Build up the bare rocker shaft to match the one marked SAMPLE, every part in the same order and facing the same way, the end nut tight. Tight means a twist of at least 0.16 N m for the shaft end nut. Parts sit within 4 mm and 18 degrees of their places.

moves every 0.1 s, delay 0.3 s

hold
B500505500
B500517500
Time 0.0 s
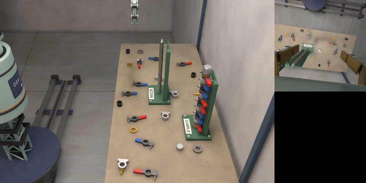C539 R499642575500600500500500600176e408488548

B500531500
B500539500
B500536500
B500522500
hold
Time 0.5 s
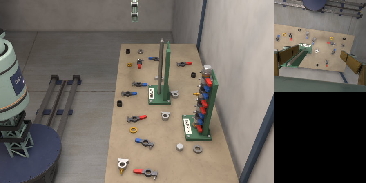C539 R499642583500600501500499600175e408488554

hold
hold
hold
hold
hold
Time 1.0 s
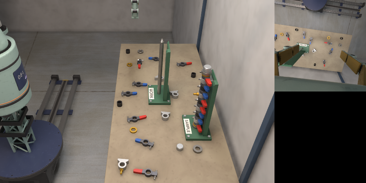C539 R499642591500600500500500600175e408488565

R500505504500499500460
R500512509500499500460
R500523517500498500460
R500533524500496500460
R500544533500494500460
R500551539500492499460
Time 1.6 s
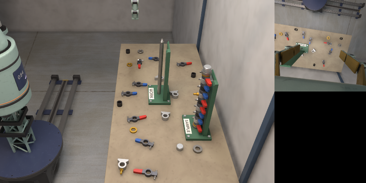C539 R499644593500600500499500600164e409489565

R499554542501489499460
R498554543501487499460
R499554543501485499462
R499554542501484499500
R499549538502485499500
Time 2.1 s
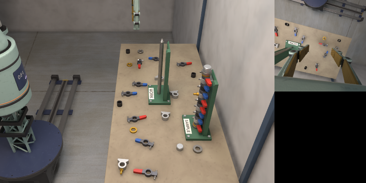C539 R499667610499600499487501599096e421501579

R499545535502487497500
R500540531504489493500
R501536528507490488500
R502534525510492484500
R502533525511493481500
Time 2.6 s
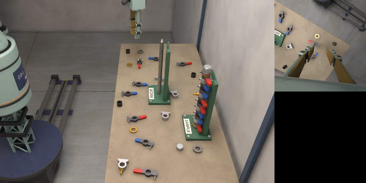C539 R498694630499600498462501592058e431519597

R502532524511495481500
R502531523512496481500
R504530520510498485500
R503528518506499490500
R504523514503499495500
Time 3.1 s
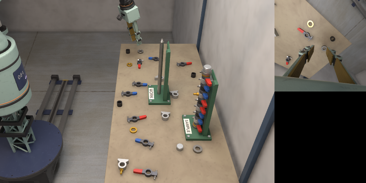C539 R499713644523596513449501586058e433526606

R504517508
R504510504
R502506502
R501503501
hold
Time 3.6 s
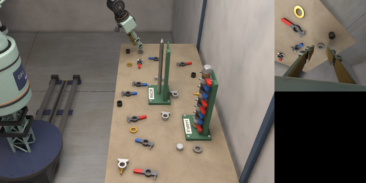C539 R501726652537590522447500585058e438538613

hold
R503504502
R505508504
R507514505
R507515505
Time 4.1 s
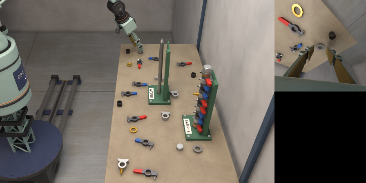C539 R501728653537590523447500585058e438540613

R507514504
R505509503
R502506501
R501504501
hold
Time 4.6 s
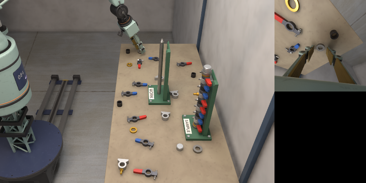C539 R505735655537590523447500585058e441546615

hold
R500500500500499500475
hold
hold
hold
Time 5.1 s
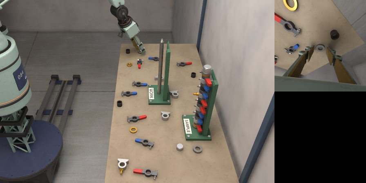C539 R505736656537590523447500585058e442548616

hold
hold
hold
hold
hold
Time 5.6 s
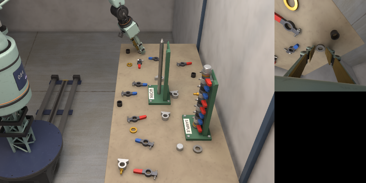C539 R505736656537590523446500584044e442548616

hold
R500494500500500500490
R501486499
R501475492500501500500
R502467484500502500500
R505457472500504500500
R507452462500505501500
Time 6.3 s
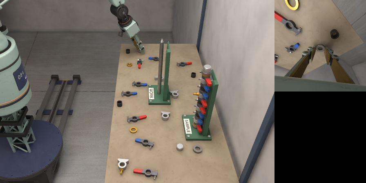C539 R506733656537590523446500584040e441546615

R508451455500506502500
R508451453499506501500
R509452452499506501500
R509452450499507501500
R510452449499507500500
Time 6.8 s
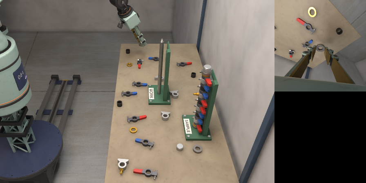C539 R508712640539590522452499588040e436527601

R509452450499507500500
R510452449499507500500
R511453447499507501500
R512454446499507501500
R513455445500508501500
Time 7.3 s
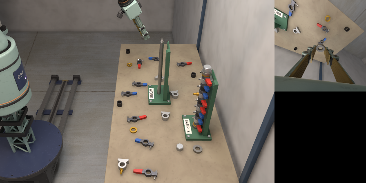C539 R512687616541589517462499593040e426506581

R513456443500508501500
R513458442500508500500
R513461441499508500500
R513463440499509500500
R514466440498509500500
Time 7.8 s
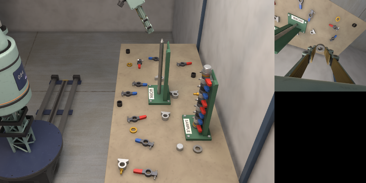C539 R517663590542590512475499597040e414492562

R515469440498509500500
R515475445498508500500
R514481451499508499500
R512488459498507499500
R509492468498505499500
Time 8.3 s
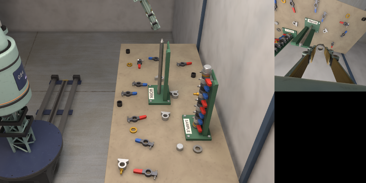C539 R524644560543590506489499599040e405484547

R507495477498504500500
R505497484
R503498490
R502499494
R501500498500501499500
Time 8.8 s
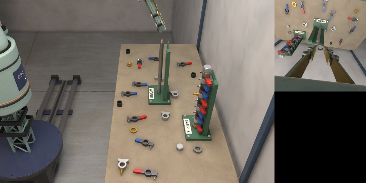C539 R530637541543590501498499600040e405483539

hold
hold
hold
R500504500
R500509500
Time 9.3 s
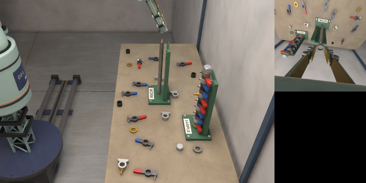C539 R531637538544590500500500600040e405483538

R500518499
R500523499
R500523500
R500519500
R500515500
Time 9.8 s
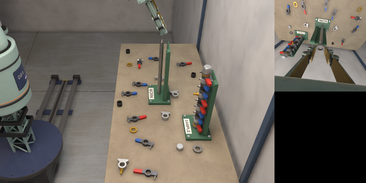C539 R531641538544590500500500600040e407485538

R500513500
R500513500
R500516500
R500525500
R500533500
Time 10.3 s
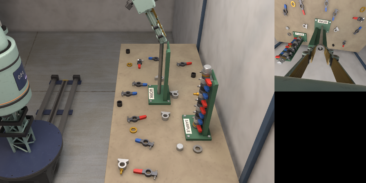C539 R531651538544590500500500600040e413489538

R500542500
R500548500
R500551500
R500551500
R500551500
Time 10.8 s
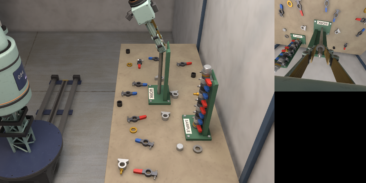C539 R531665538544590500500500600040e422496538

R499551500
R499551500
R499550500
R499550500
R499550500
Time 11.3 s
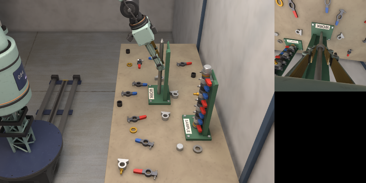C539 R531692538544590500500500600039e439512538

R500546500
R499540500
R499532500
R499526500
R500517500
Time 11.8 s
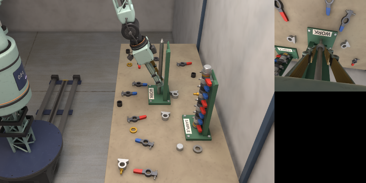C539 R531719538544590500500500600039e455531538

R500511500
R500506500
R500504500500500500510
R500502500500500500508
hold
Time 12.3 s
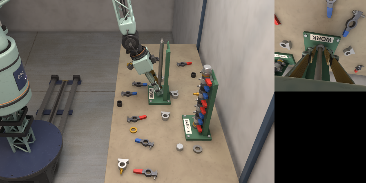C539 R531731538544590500500500600039e461542538

hold
hold
hold
R494497500
R487494500
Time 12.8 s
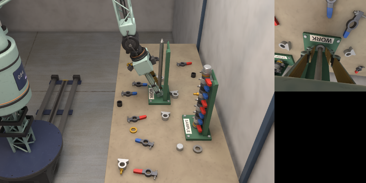C539 R531732538544590500500500600048e462543538

R477489500
R470487500500500501505
R469486497
R472489490500502501500
R474492476500504501500
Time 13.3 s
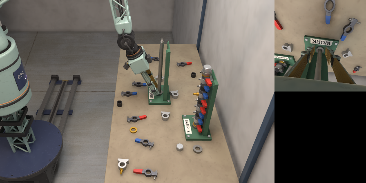C539 R524729538544590500500500600048e460540538

R474493462500506501500
R474494449500508501500
R474494442500509501500
R474494439500510501500
R475495438500510501500
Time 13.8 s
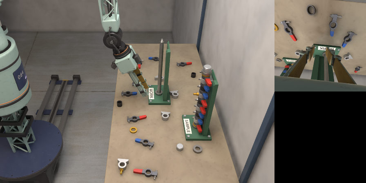C539 R510724526544590497506500600053e455532531

R476497438499510501500
R478499440499510501500
R483503447499510501500
R487506454498509501500
R492509464498507500500
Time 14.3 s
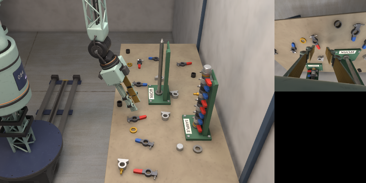C539 R497721494543590491523499597053e449528507

R496512473498505500500
R500512483
R502510491
R503507496
R502505498
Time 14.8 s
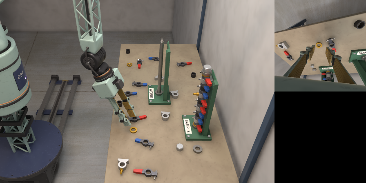C539 R492725474541590486534499594053e446531491

hold
R500500500500501500500
hold
hold
R502504499
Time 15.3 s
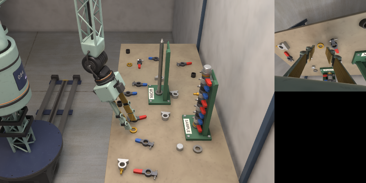C539 R493728472541590485535500594053e448535489

R504509499
R507514498
R508515497
R507514497
R504510499
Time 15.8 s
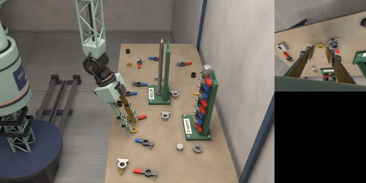C539 R494731472541590485535500594053e449536489

R502505499
R502504499
hold
hold
hold
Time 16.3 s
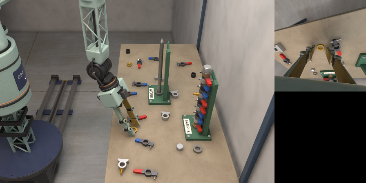C539 R497736471541590485535500594053e452542488

R500500500500500500475
hold
hold
hold
hold
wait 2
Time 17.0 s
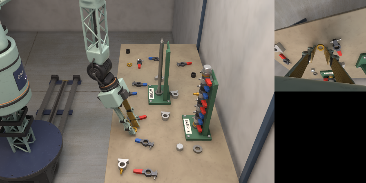C539 R497736471541590485535500594036e452543488

hold
R500493500500500500490
R500484501
R501470507500499500500
R504459514500498501500
R506447524500496501500
R509441530500495501500
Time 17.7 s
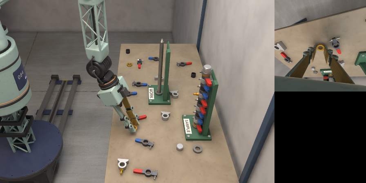C539 R497732471541590485535500594035e451540488

R510438534500495501500
R511438536501494501500
R510438537501494500500
R511439537501494500500
R512439538501493500500
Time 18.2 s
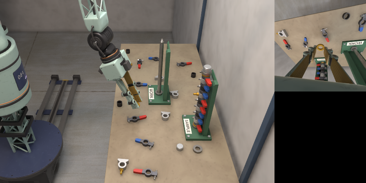C539 R501703485542590487528501596035e438516503

R513440539501493500500
R516441540501494500500
R519444543501493500500
R524448546500493500500
R528452549500493500500
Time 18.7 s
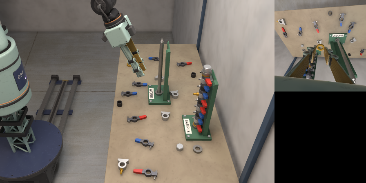C539 R506671504543590492518500598035e417493520

R532461546501493500500
R532472541501493499500
R531484535502494499500
R527492528502496499500
R521498519502497498500
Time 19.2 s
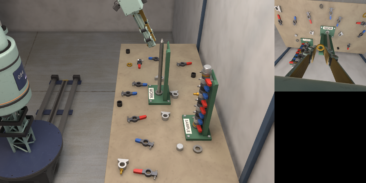C539 R519647526542591496506502600035e404483533

R514501512501498498500
R508501507
R505501504
hold
hold
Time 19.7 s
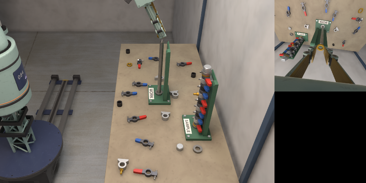C539 R530644537543590499501500600035e408486538

hold
R500500500500499500500
R500501500
R501505500
R501509500
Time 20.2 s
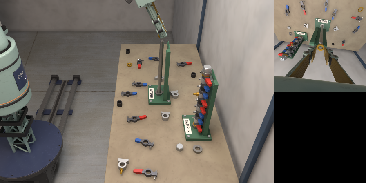C539 R531644538543590500500500600035e409486538

R501513500
R500514500
R500513500
R500512500
R499513500
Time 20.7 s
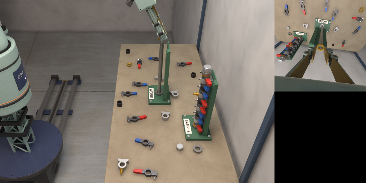C539 R531648538543590500500500600035e411488538

R500517500
R500525500
R500533500
R500542500
R500547500
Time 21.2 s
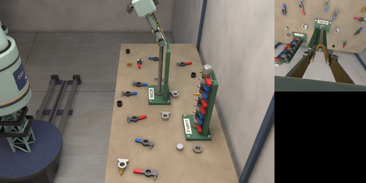C539 R531656538543590500500500600035e416491538

R499549500
R499550500
R499548500
R500549500
R500549500
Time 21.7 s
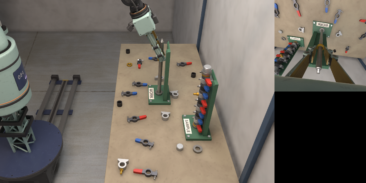C539 R532679538543590500500500600035e430502538

R500549499
R499549499
R499547500
R499543500
R499537500
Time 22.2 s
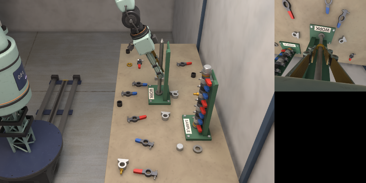C539 R532705538543590500500500600035e446519538

R499530500
R500523500
R500515500
R500510500
R500506500
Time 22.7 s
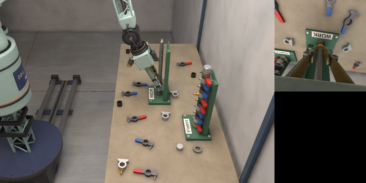C539 R531725538543590500500500600035e457536538

R500504500500500500510
R500501500500500500508
R500500500
hold
hold
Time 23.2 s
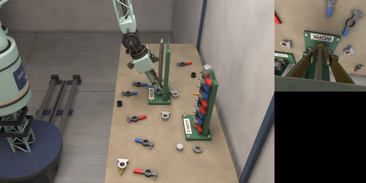C539 R531729538544590500500500600043e460540538

hold
R495498500500500502500
R489495500500500505500
R480490500500500508500
R473488501500500511540
R469487502500500511540
